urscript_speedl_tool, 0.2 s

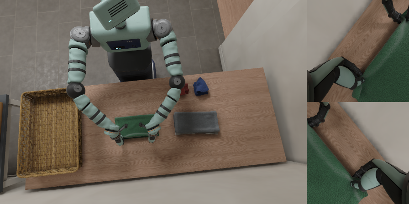R -227 1154 -22, -3 98 22, 17 22 -96, 3, tips 13 30 105, 18 46 106, 3 45 105. L -28 1155 1, 1 96 27, 3 -27 96, 1, tips 14 -34 103, 18 -48 104, 3 -47 104. Base. Camera 1186, -1 98 20, 100 1 0

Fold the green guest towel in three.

speedl(in_tool([-0.001, 0.005, 0.003, -0.07, -0.01, 0.00]), a=5) # right
rq_move(226) # right
set_thumb([-0.001, -0.017, -0.003]) # right
set_index([0.000, 0.015, -0.005]) # right
set_middle([-0.001, 0.024, -0.001]) # right
speedl(in_tool([0.001, -0.020, 0.000, 0.19, 0.00, 0.00]), a=5) # left
rq_move(232) # left
set_thumb([-0.005, 0.071, 0.020]) # left
set_index([0.000, -0.055, 0.015]) # left
set_middle([-0.003, -0.034, 0.010]) # left
set_base([0.000, 0.000, 0.00])
